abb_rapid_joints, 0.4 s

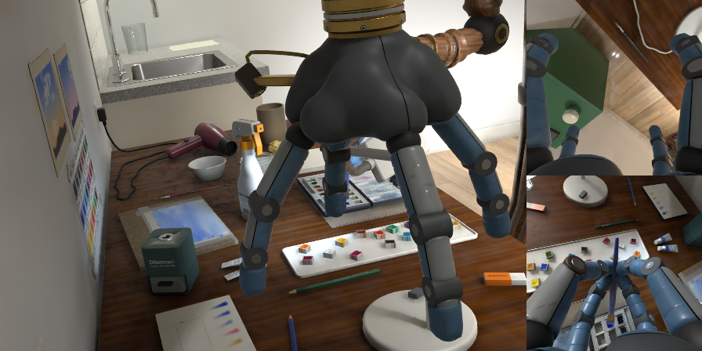R joints -17 -18 1 118 40 -65 70, 487 41 143, 35 70 -62, 60 -68 -43, 8, tips 0 -14 177, 14 2 177, 1 14 177, -14 -2 177. L joints 2 62 69 72 -56 -99 24, 680 661 288, 0 0 -100, 0 -100 0, 195, tips 0 110 179, 110 0 179, 0 -110 179, -110 0 179. Torso joints 501. Base. Camera 848 1082 526, -17 -93 -34, -97 22 -12
T_ROB_R: MoveAbsJ [-17.1,-17.9,1.4,117.6,40.1,-65.3,69.9], vmax, fine, tool0;
T_ROB_R: g_MoveTo 8.0;
T_ROB_R: Set_thumb [0.0,-13.6,176.9];
T_ROB_R: Set_index [14.0,2.1,177.1];
T_ROB_R: Set_middle [1.4,14.0,177.4];
T_ROB_R: Set_ring [-13.7,-2.3,176.7];
T_ROB_L: MoveAbsJ [2.5,62.0,68.9,72.0,-56.5,-98.9,23.6], vmax, fine, tool0;
T_ROB_L: g_MoveTo 195.4;
T_ROB_L: Set_thumb [0.0,109.7,178.8];
T_ROB_L: Set_index [109.8,0.0,178.8];
T_ROB_L: Set_middle [0.0,-109.8,178.8];
T_ROB_L: Set_ring [-109.8,0.0,178.8];
Set_torso [501.3];
Set_base [0.0,0.0,0.0];

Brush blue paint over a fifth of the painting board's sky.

T_ROB_R: MoveAbsJ [-17.1,-18.0,1.4,117.0,40.1,-64.5,69.1], vmax, fine, tool0;
T_ROB_R: g_MoveTo 0.0;
T_ROB_R: Set_thumb [3.0,4.4,164.9];
T_ROB_R: Set_index [-10.7,-14.0,159.2];
T_ROB_R: Set_middle [-14.4,-10.1,160.4];
T_ROB_R: Set_ring [7.6,13.6,162.5];
Set_base [0.0,-0.1,0.0];
